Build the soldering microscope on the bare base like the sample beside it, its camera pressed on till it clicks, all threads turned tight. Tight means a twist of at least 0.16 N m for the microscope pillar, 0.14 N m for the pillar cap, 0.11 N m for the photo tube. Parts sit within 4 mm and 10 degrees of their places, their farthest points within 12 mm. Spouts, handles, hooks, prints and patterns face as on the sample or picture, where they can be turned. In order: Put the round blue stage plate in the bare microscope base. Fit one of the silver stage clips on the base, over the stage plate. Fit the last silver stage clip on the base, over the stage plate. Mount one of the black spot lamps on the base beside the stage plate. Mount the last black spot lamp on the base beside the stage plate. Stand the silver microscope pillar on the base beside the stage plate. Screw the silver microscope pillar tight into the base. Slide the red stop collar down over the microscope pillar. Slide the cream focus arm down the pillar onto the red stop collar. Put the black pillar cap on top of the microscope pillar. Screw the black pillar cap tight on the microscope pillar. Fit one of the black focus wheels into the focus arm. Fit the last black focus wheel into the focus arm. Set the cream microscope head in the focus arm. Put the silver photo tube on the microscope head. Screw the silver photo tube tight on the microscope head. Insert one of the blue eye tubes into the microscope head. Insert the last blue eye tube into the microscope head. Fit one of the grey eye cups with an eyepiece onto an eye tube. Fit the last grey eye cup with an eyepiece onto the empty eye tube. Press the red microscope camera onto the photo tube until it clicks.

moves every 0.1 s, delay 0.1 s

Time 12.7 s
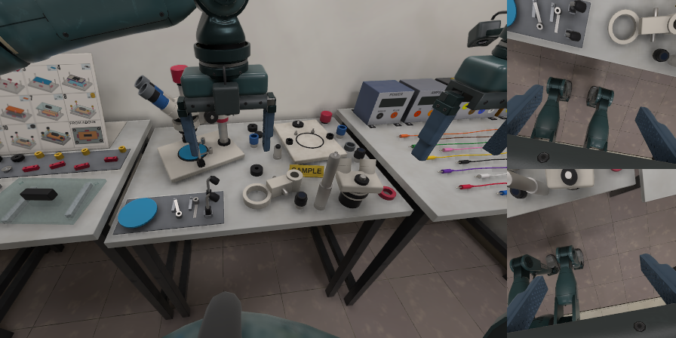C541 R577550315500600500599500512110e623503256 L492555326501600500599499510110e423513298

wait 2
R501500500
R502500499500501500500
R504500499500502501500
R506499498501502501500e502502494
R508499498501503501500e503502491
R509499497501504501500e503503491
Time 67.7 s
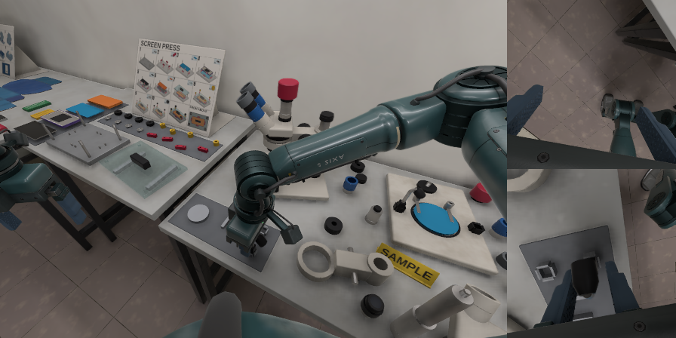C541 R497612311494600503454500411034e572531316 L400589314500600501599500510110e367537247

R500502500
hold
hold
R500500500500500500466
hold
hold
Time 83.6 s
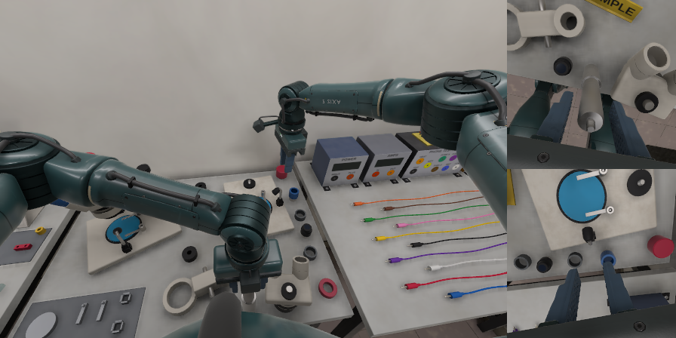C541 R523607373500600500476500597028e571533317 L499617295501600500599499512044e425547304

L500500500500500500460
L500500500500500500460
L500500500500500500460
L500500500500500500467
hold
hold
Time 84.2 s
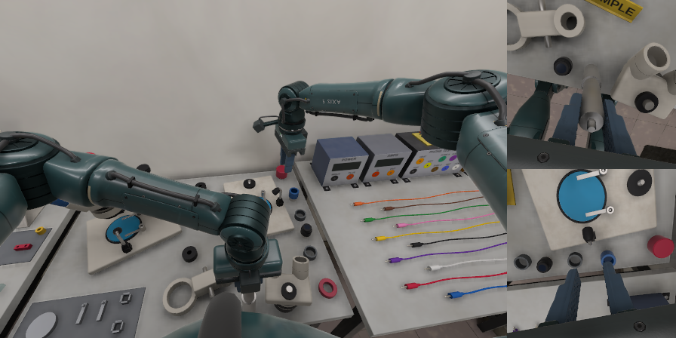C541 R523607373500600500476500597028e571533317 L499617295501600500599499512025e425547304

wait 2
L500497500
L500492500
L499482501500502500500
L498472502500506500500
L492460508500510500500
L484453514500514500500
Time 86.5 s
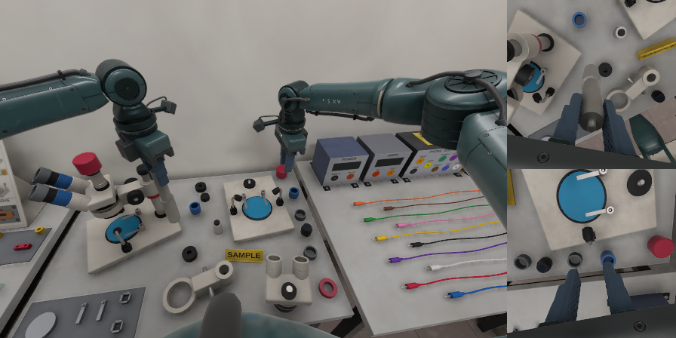C541 R523607373500600500476500597028e571533317 L448585340500600500579500438024e393534288

hold
R500500500 L500499500
B500499493
B499497481
B499495466
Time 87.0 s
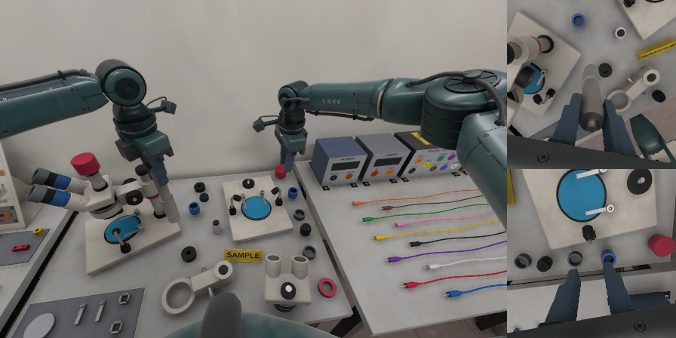C541 R524607373500600500475500597028e571533317 L448585340501600501579500438024e393534287

B498492454
B498490442
B497489433
B497489426
B497488423
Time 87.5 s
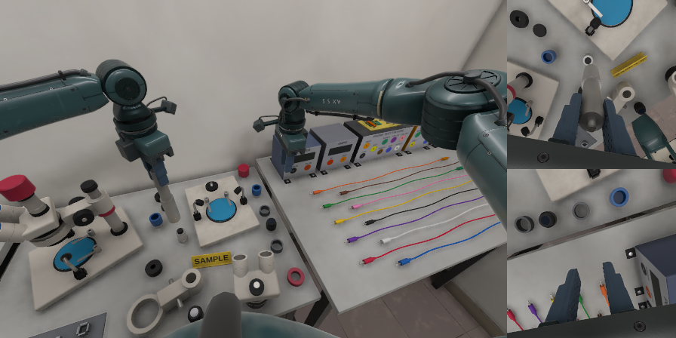C541 R523607373500600500476500597028e571533317 L448585340500600500579500438024e393534288

B497487422
B497487423
B497488427
B497490434
B498491444
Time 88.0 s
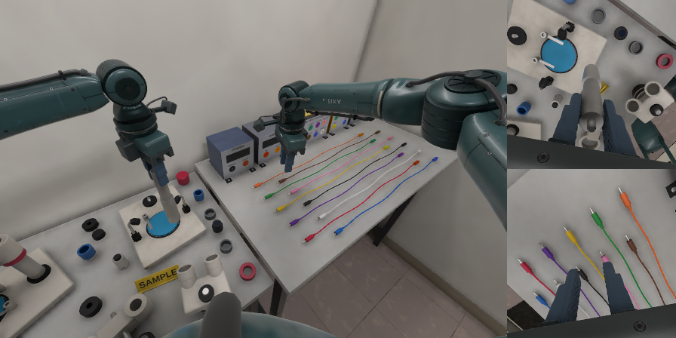C541 R523607373499600500476500597028e568533318 L448585340500600500579500438024e391534285

B498493455
B499495468
B499497481
hold
hold
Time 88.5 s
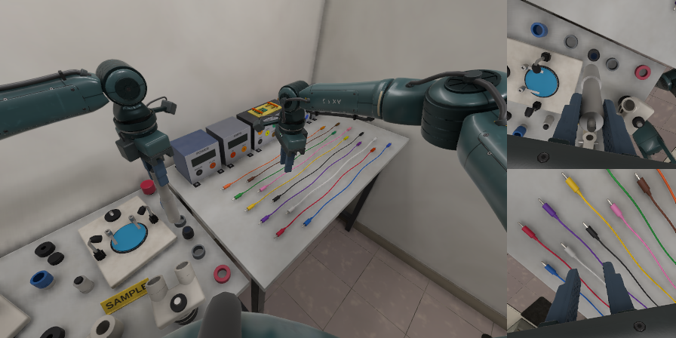C541 R523607373499600500476500597028e571533317 L448585340500600501579500438024e393534288

hold
hold
hold
L494498502500495500500
L486497504500488500500
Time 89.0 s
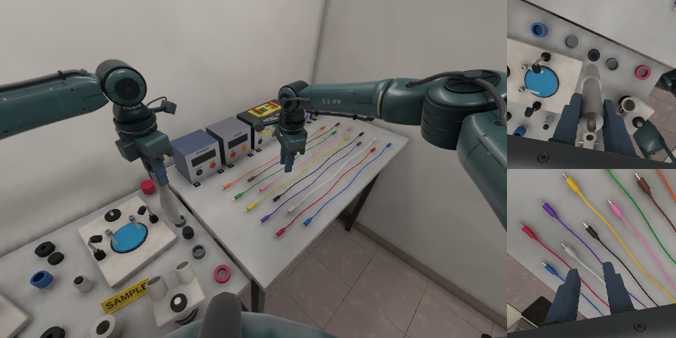C541 R523607373500600500476500597028e571533317 L448585340500600501579500439024e393534288

L474496508500478500500
L466495511500471500500
L461495513500467500500
L460495513500466501500
L459496513500465501500e492497491
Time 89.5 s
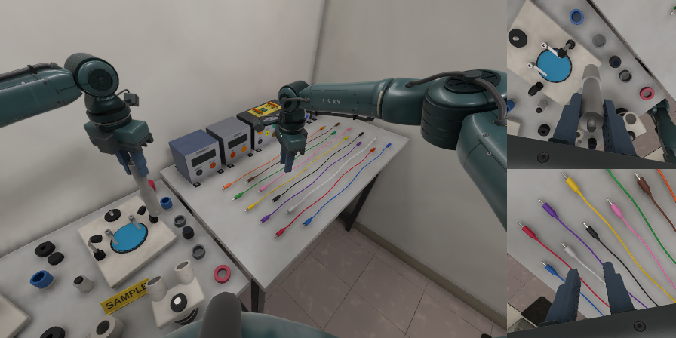C541 R523607373500600500476500597028e571533317 L430584346500600500599500487024e388535283

L459497513501465500500e494496494
L459498514501465500500e495497494
L460499514500465501500
L460500513500465501500
L460503513500465501500
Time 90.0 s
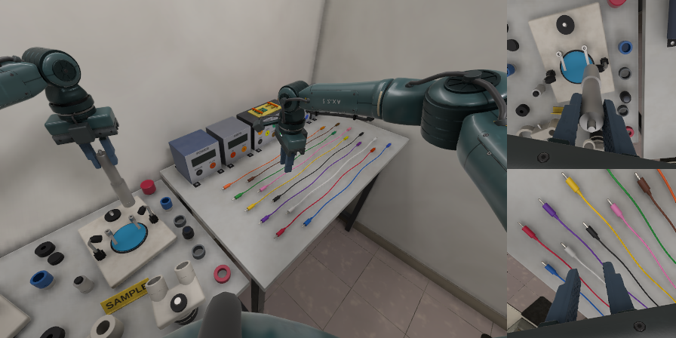C541 R523607373500600500476500597028e571533317 L411583353500600500590500543024e386534281

L460506513501465500500
L461510513501466500500
L463515512501466501500
L467521510500466501500
L474528508500466500500e508511507
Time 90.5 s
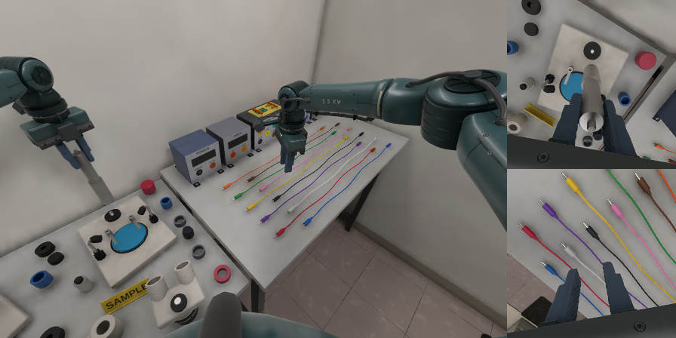C541 R523607373500600500476500597028e571533317 L391589359500600501548499588024e388537283

L482532506500468500500e507512507
L490527503500475501500e505509504
L496518501500483501500
L499507500501491500500
L501502500500497500500
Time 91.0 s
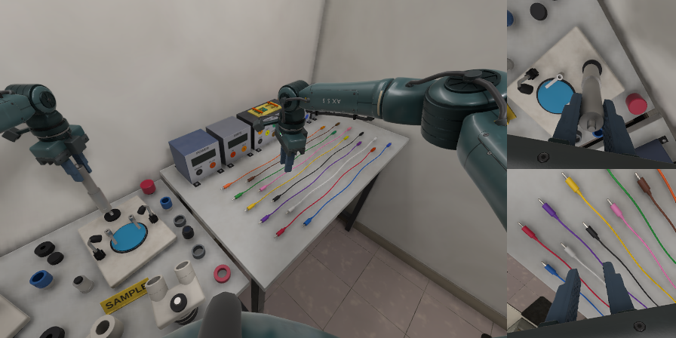C541 R523607373500600500476500597028e571533317 L384602362500600501504500600024e391542287

hold
L501499500
hold
hold
L500498499
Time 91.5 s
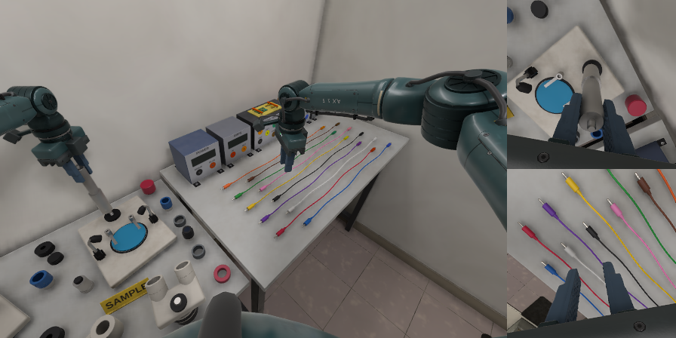C541 R523607373500600500476500597028e571533317 L384602362500600500504500600024e392542287

L499497499
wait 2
L501499500
hold
L501502501
L502506502501500499500
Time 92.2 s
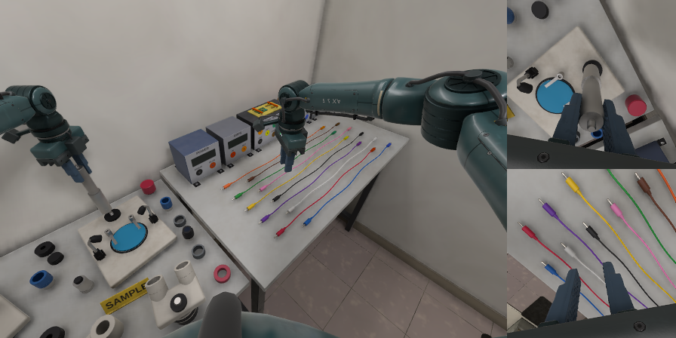C541 R523607373500600500476500597028e571533317 L383602361500600500504500600024e391542287

L502509502501500498500
L501508501
L501508500
L501508500
L500506500500505500500
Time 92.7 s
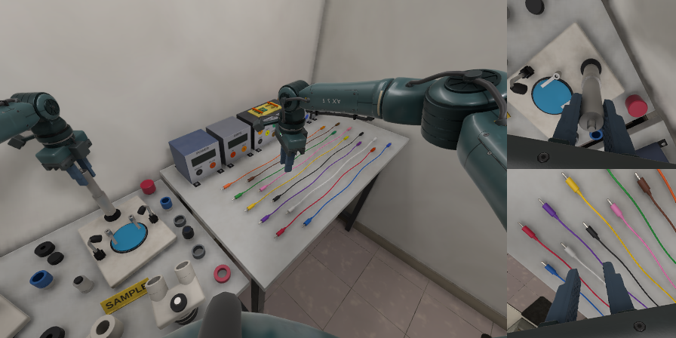C541 R523607373500600500476500597028e571533317 L384606362501600501503499600024e392544287

L500502500500512500500
L500501500500525500500
L500501500500541500500
L500501500500552500500
L500501500501556500500e499499501
